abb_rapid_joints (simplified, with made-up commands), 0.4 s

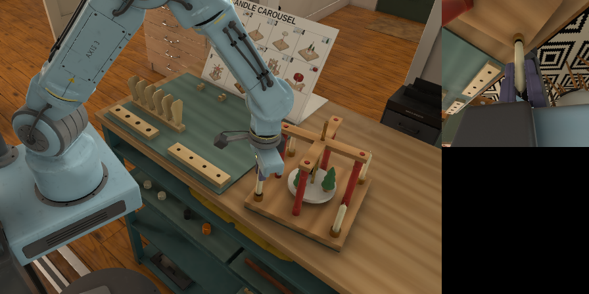R joints 52 33 18 118 -28 38 -7, 409 -272 115, -1 1 -100, -41 -91 0, 12. Torso joints 586. Base. Camera -30 -710 710, 45 61 -65, 81 -59 1
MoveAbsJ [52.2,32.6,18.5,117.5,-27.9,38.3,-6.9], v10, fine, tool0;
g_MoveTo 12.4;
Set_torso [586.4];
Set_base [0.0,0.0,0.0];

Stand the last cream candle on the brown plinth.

MoveAbsJ [51.5,33.9,17.7,117.8,-28.1,36.5,-5.8], v30, fine, tool0;
g_MoveTo 0.0;
